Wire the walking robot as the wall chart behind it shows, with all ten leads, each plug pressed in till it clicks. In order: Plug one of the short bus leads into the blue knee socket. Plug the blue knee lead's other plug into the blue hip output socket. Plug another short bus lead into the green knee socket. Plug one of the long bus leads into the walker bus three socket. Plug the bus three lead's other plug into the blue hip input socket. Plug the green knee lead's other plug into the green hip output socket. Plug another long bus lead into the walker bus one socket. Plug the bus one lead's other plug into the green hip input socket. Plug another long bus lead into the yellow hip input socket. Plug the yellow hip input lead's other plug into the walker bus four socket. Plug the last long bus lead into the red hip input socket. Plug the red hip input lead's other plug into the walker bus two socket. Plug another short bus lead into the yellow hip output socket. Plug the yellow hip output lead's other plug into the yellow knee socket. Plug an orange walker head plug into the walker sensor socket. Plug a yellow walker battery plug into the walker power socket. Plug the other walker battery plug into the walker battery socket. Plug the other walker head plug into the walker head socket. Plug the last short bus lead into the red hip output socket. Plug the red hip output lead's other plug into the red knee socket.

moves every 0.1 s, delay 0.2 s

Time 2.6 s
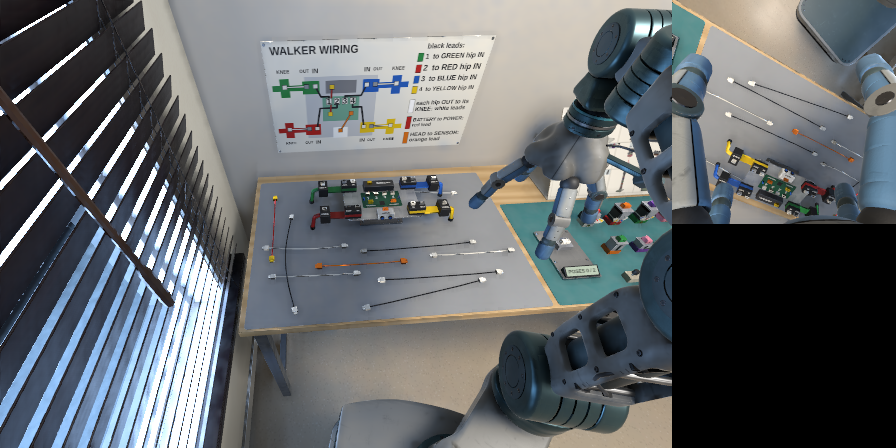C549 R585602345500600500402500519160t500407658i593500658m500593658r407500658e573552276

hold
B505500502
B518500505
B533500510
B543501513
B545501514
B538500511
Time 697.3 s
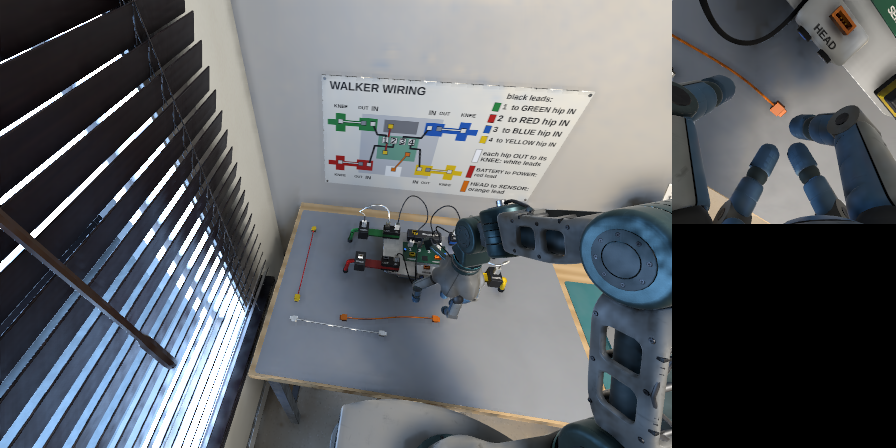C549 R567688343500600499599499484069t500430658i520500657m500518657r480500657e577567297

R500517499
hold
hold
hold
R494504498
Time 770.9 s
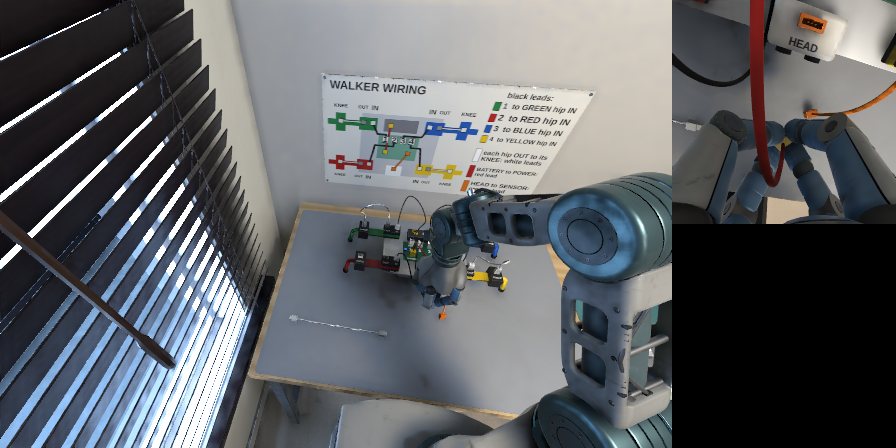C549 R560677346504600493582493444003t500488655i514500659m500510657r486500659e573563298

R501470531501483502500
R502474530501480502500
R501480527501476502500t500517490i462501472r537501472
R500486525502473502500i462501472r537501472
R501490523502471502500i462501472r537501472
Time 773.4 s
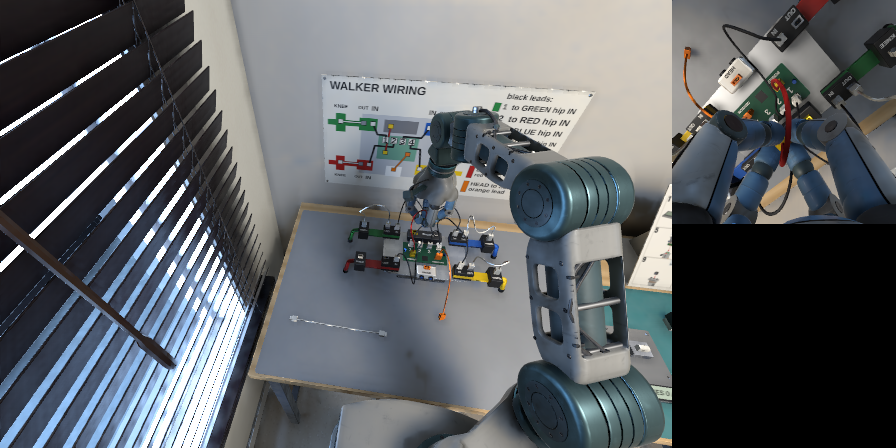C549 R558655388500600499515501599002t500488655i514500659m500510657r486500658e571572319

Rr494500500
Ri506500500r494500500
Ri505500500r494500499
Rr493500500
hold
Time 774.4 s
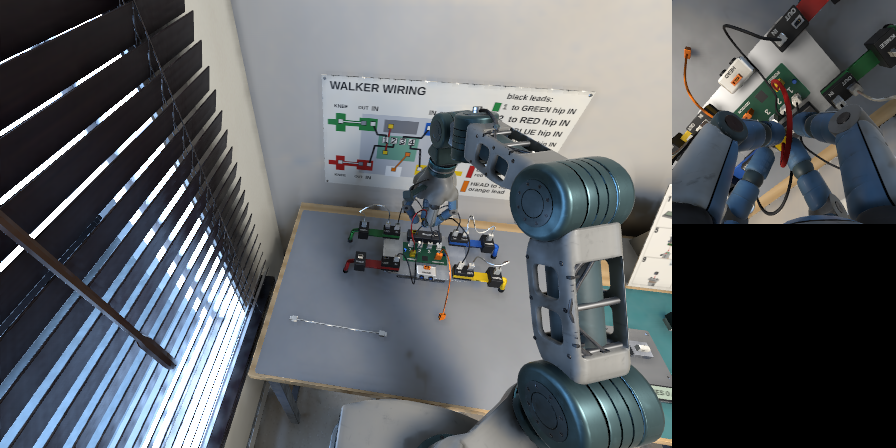C549 R558655388500600499515501599002t500488656i523500659m500510657r473500658e571572319

R500501525501482500500
R501503527500480500500
R500513521500485500500
R500524512
R501528504501502500500e501514506
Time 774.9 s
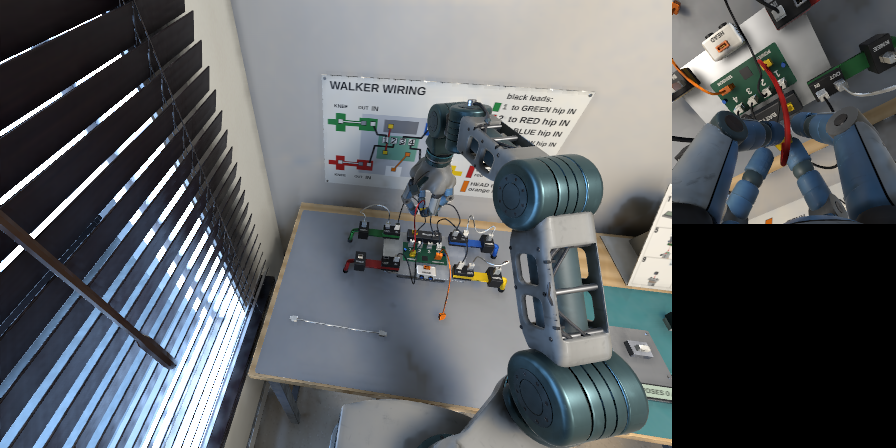C549 R558657399500600499486501599002t500488656i522500660m500510657r472500659e569578329

R500526501501508500500
R500520499500513500500
R499515499500515500500
R500512500501515500500
R500510500500514500500
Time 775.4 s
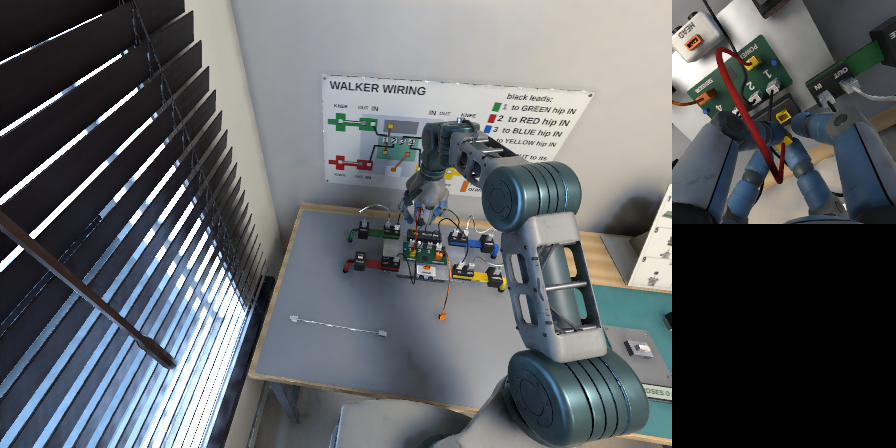C549 R558669400500600500502500600002t500488656i522500660m500510657r472500659e569583332

R500506500500509500500
R500503500
hold
hold
hold
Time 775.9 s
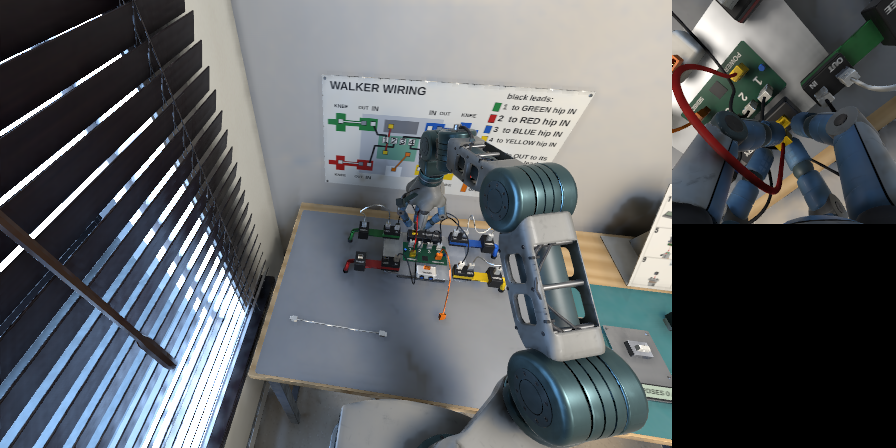C549 R558672400500600500515500599002t500488656i522500660m500510657r472500659e568584332

hold
R500500500
R500505501498500503500
R501509500496500506500
R502510500
R501507500499500502500
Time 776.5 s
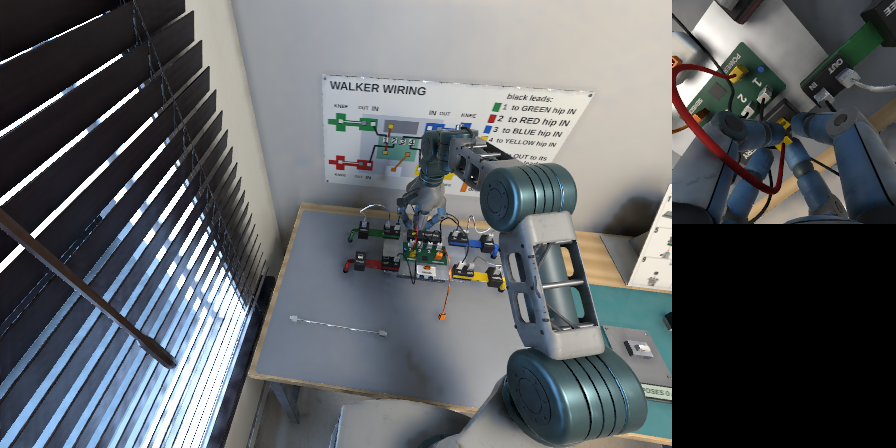C549 R558674400496600497515503599002t500488656i522500660m500510657r472500659e570585334

R499506499
R500506500
R501505500
R500505500
R500506500
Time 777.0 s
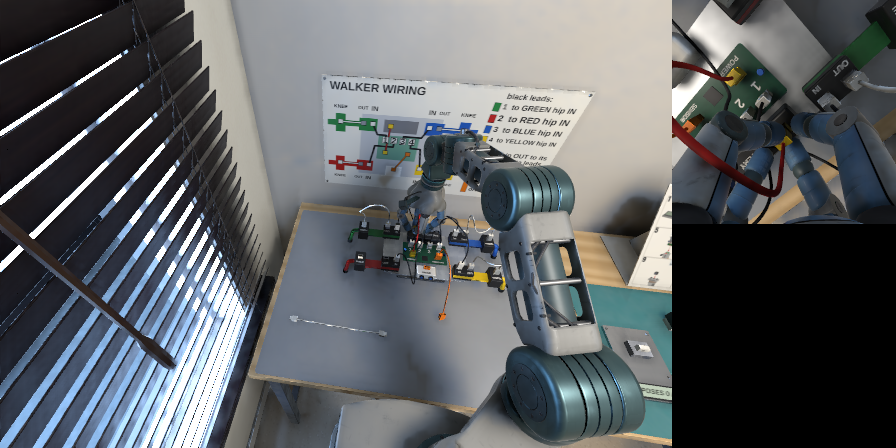C549 R559677400494600496515504599002t500488655i522500660m500510657r472500659e571587336

R500507500
hold
R500507499
hold
hold
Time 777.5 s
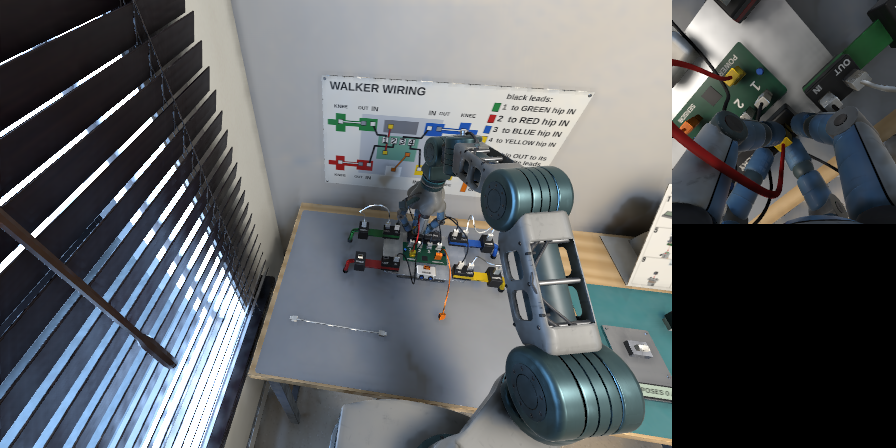C549 R559678400494600497515504599002t500488655i522500660m500510657r472500659e571587336

hold
R499507499
R499508499
R500508499
R500508499
hold
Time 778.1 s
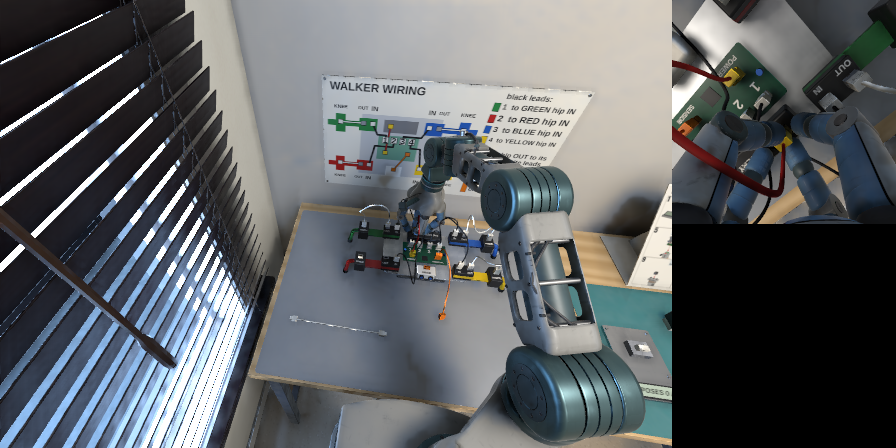C549 R559679400494600497515504599002t500488655i522500660m500510657r472500659e571588336

R499507500
hold
hold
R499503500
R499501499
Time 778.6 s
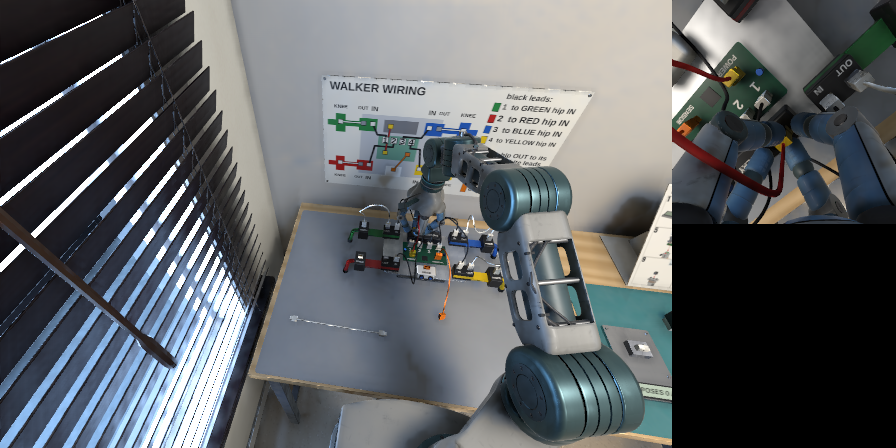C549 R559679401495600496515504599002t500488655i522500660m500510657r472500659e571588336

R500500499
hold
hold
Rt500491499m500506500
Rt500492498
Rt500492498m500506500
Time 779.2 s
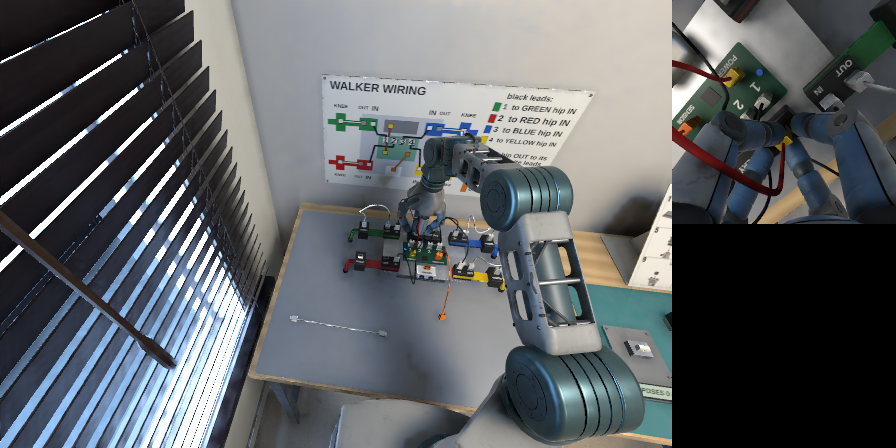C549 R559678400494600496515504599004t500487655i522500660m500510657r472500659e571587336

Rt500492501m500506500
Rt500495503i501500499m500506500r499500499
Rr498500499
Rt500499503i502500499
Rt500499502i502500499
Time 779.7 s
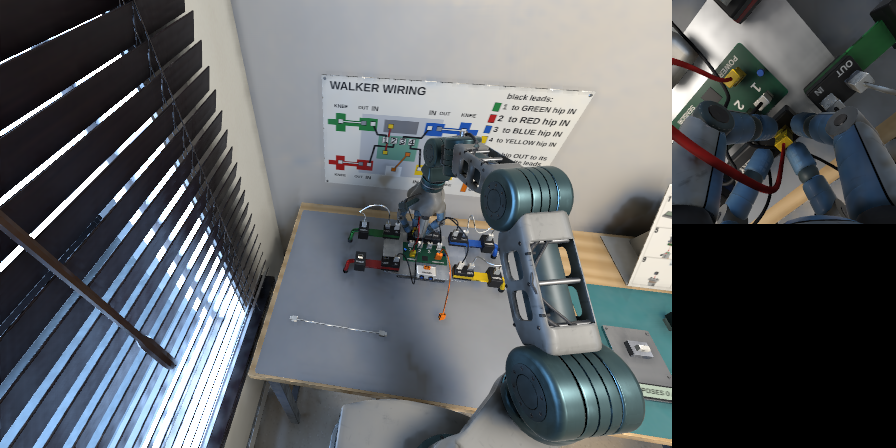C549 R559679400494600496515505599022t500477655i522500659m500519657r471500659e571587336

hold
hold
R499492500502500497500
R500483499504499494500r500500499
R501476499503498495500
